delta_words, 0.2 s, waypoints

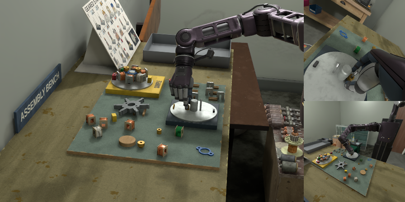R 132 679 1423, 18 98 -9, -34 -2 -94, 14, tips 13 20 104, 13 57 106, 6 36 61, -9 34 54, -18 33 49. Base. Camera 734, 1 43 90, 100 -3 0

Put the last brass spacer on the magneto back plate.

R left 5 up 27 near 6 tipaway 0 close 2t500502500i500500500m500500501r500500501l500500502 B500500500
